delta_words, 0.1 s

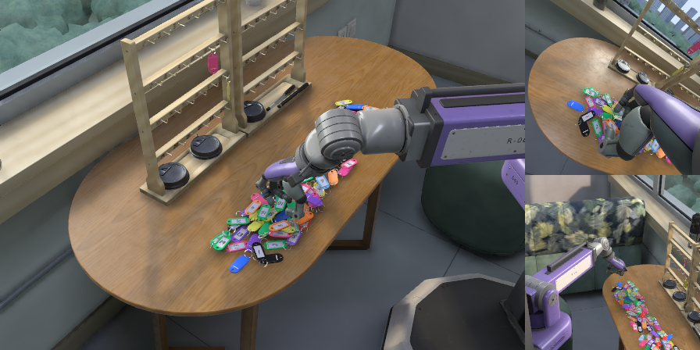R 35 719 686, 2 98 -17, -71 13 69, 14, tips 17 25 104, 17 71 105, 6 37 87, -8 31 78, -19 32 71. Camera 837, 0 67 74, 100 0 0

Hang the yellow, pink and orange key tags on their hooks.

R right 5 down 46 away 49 tipnear 1 cw 9 tipright 1 open 1t500500500i500500500m500500500r500500500l501500500
